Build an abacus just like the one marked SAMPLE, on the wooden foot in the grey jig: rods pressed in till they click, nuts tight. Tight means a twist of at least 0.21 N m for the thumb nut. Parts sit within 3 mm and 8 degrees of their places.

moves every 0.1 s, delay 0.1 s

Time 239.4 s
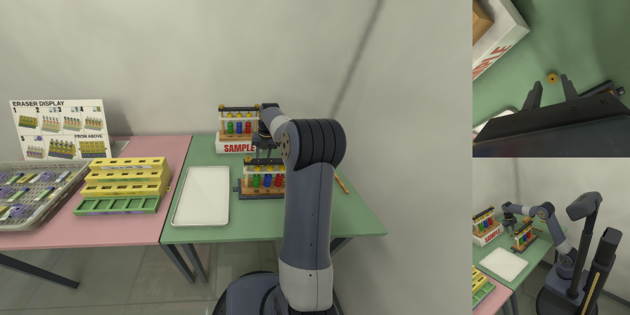C541 R532625392500600500596500473040e535545310

hold
R500505497500498500500
R500511495500497500500
R500517495500497500500
R499519495500497500500
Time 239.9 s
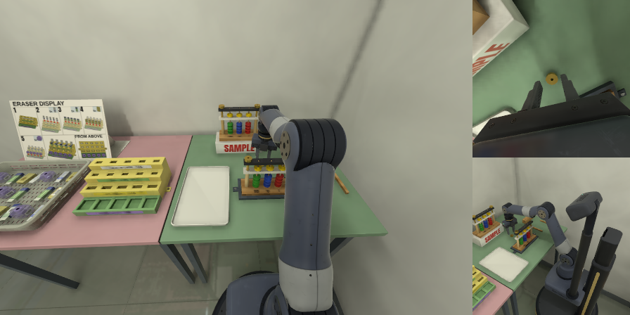C541 R532627392500600500597500475040e535545310

R500516497
R500510499
hold
hold
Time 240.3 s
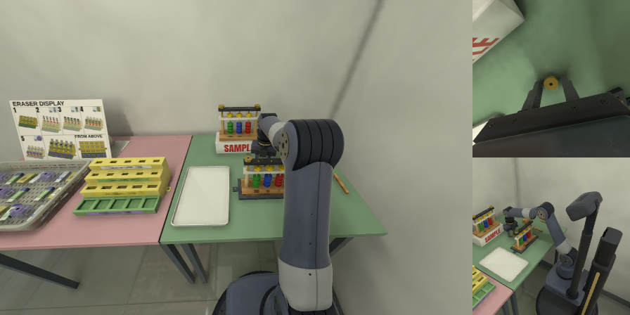C541 R532634390500600500598500478040e535546311

R501499499500500500474
hold
hold
hold
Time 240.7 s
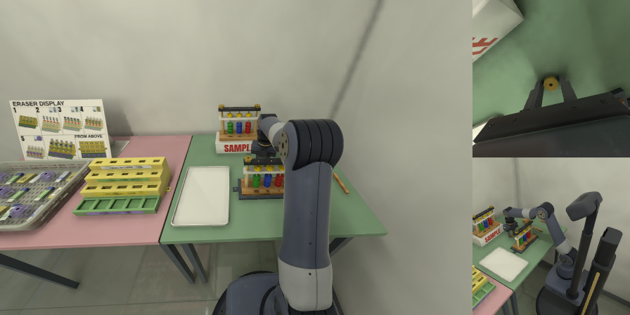C541 R532635390500600500598500478030e535546311

hold
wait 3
R500492500
R501484499
R503476497500496501500
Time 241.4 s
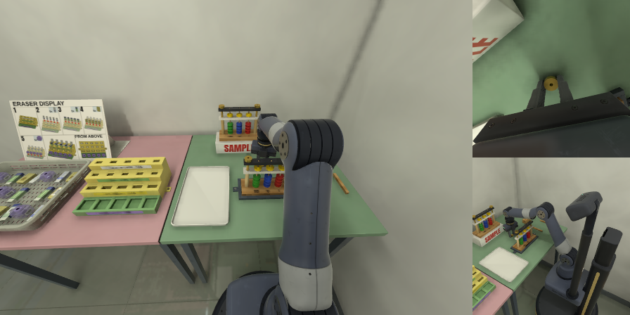C541 R532634391500600500598500478026e535546311

R506471495500491501500
R510470493500486500500
R512471491500483500500
R513473490500481500500
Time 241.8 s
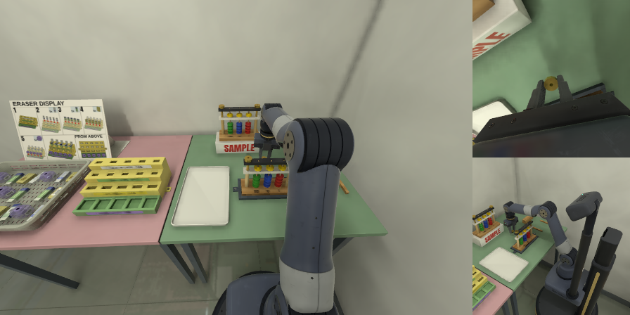C541 R533624389499600500599501487026e536543307

R512474490500481500500
R512474489500481500500
R512475488500482500500
R511477486500482499500
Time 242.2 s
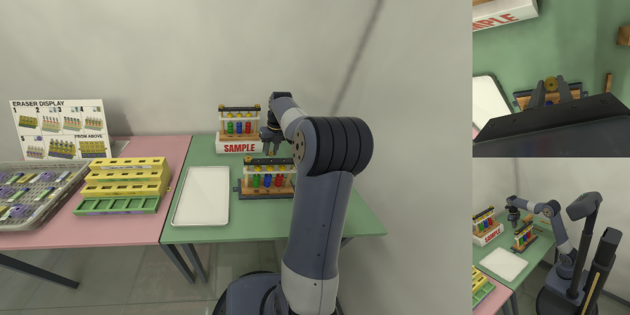C541 R539611385499600500598501519026e538539301

R510479484500481499500
R510479482500481500500
R510480480500482500500
R510482479500482500500
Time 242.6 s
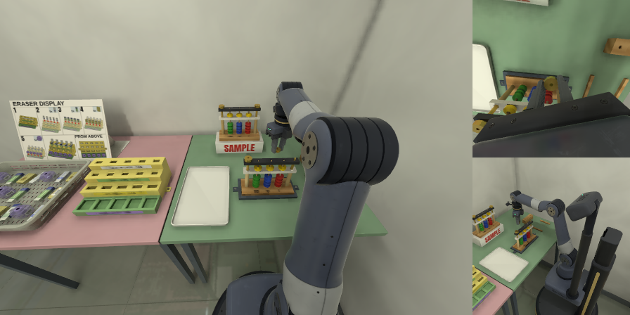C541 R544602378500600500589500545026e539536294

R509483478500481500500
R508484476500481500500
R508485474500482500500
R508486474500482500500
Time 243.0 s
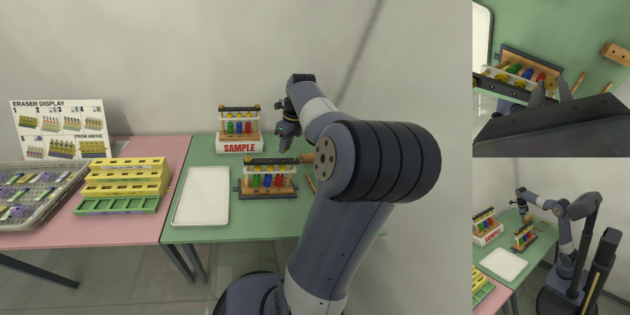C541 R547594369500600501573500568026e540533284

R507488477500483500500
R505491483500488500500
R503494489499493500500
R502497495499496500500
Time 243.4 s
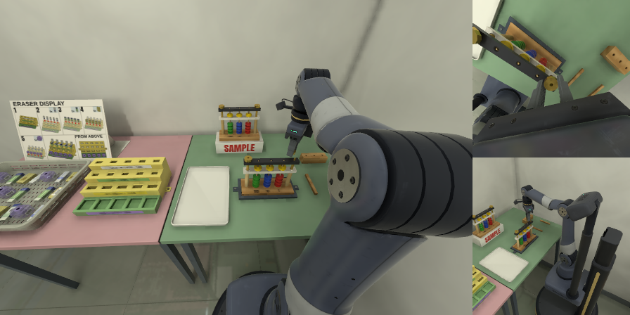C540 R551589361499600501555500583026e540531277

hold
hold
R500499499
R501499499
R504502496
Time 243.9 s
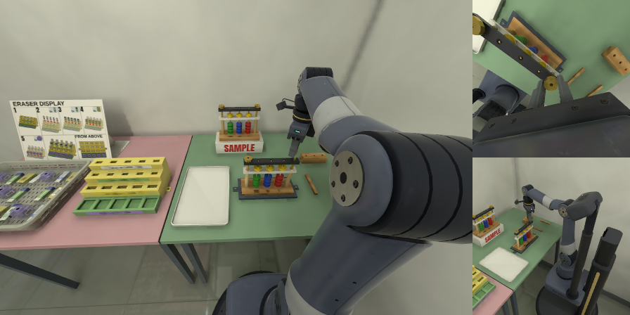C540 R551589360499600500552500585026e540531276

R507505494
R506507494
R503508497
R501508499
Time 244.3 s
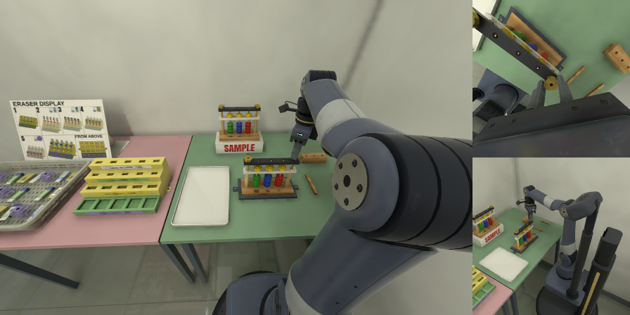C540 R553591358499600500552500585026e540530274

R501506500
R500504500
hold
hold
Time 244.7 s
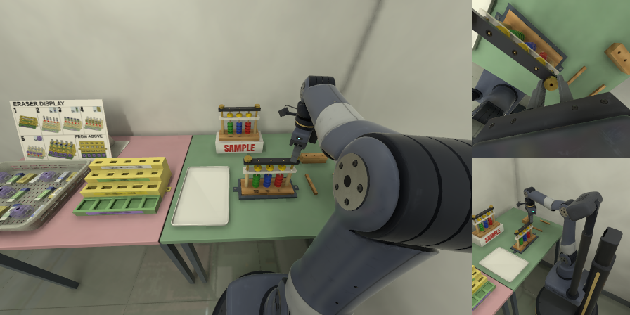C540 R553593358500600500552500585026e540530274

R500501500500523500500
R500501500500546500500
R500501500500555500500
R500501500500555500500
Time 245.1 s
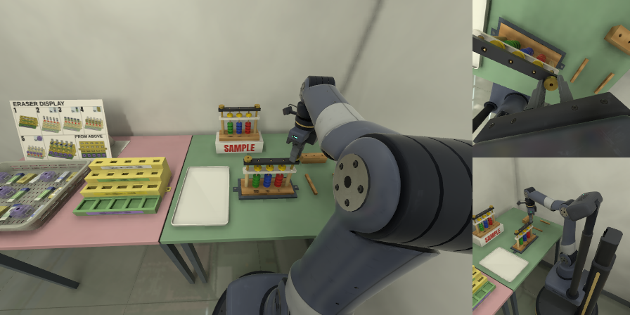C540 R553593358500600500577500564026e540530274

R500501500500555500500
R500501500500555500500
R500501500500555500500
R500501500500555501500
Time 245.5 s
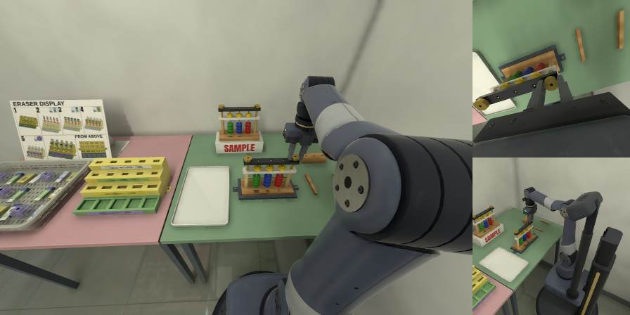C540 R553593358500600501599500487026e540530274

R500501500500556501500
R500501500499555500500
R500501500500554501500
R500501500500555501500
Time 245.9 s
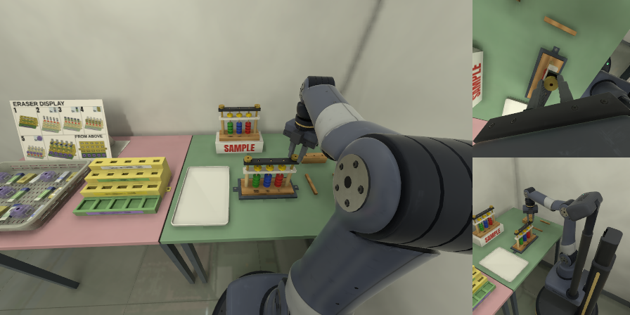C540 R553593358500600500558500418026e540530274

R500501500500556500500
R500501500500556500500
R500501500500555501500
R500501500500554501500
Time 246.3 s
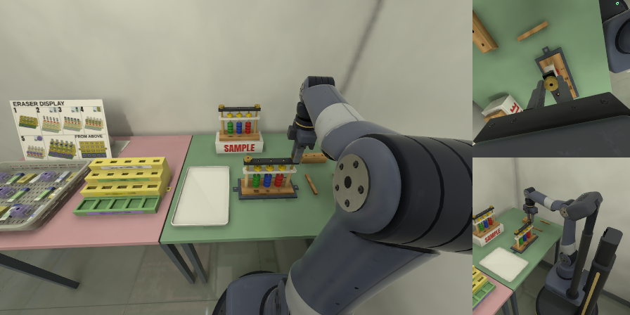C540 R553593358500600500479500402026e540530274

R500501500500555500500
R500501500499556500500
R500501500500556501500
R500501500500552501510
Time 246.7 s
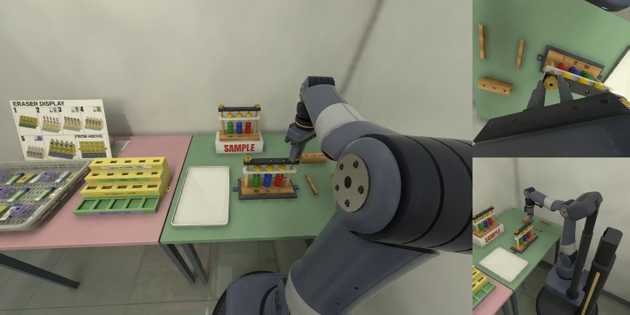C540 R553593358500600500415500447026e540530274

R500501500500532500507
R501501500500512500500
hold
hold
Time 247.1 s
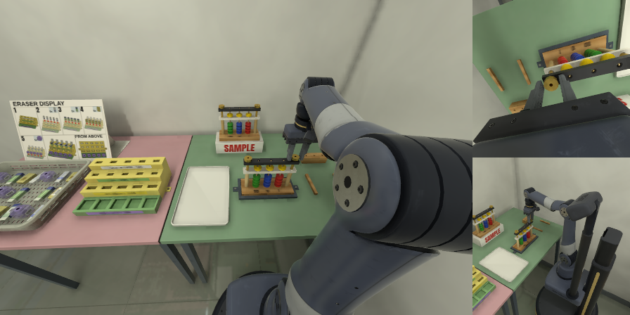C540 R553594358500600501400500495033e540530274

hold
R500499500500476500500
R500499500500453500500
R500500499500445500500
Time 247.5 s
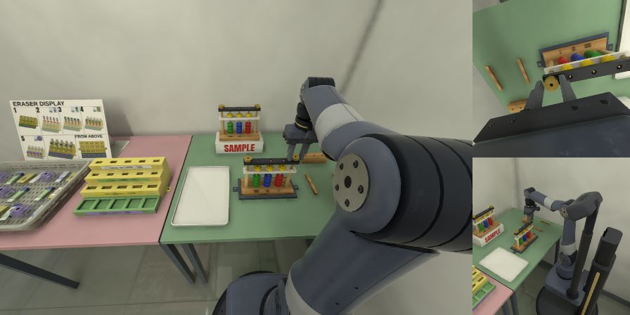C540 R554594358500600501402500481033e540530274

R500500499500445500500
R500500500500445500500
R500500500500444500500
R500500500500444500500
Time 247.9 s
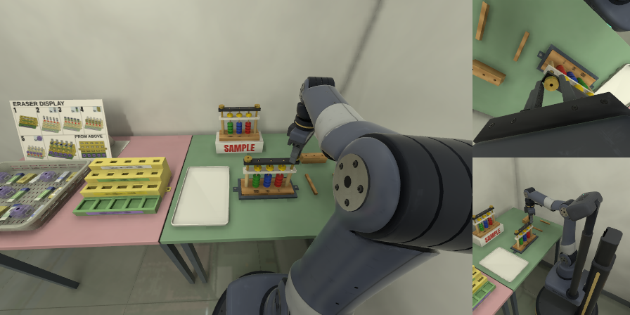C540 R553594358500600500447500415033e540530274

R500499499500444500500
R500499500500444500500
R501500500501444500500
R501500500500445500500
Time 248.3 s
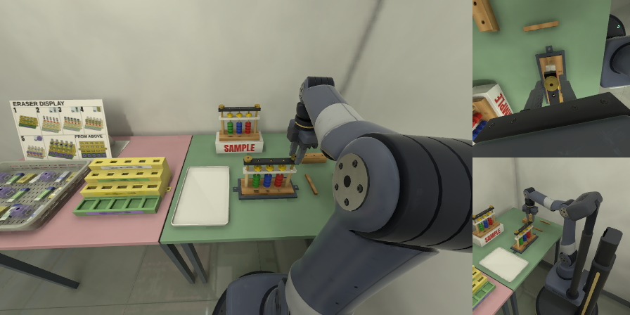C540 R553594358500600500528500404033e540530274

R500499499500445500500
R500500499500444500500
R500500499500445500500
R500500500500444500500
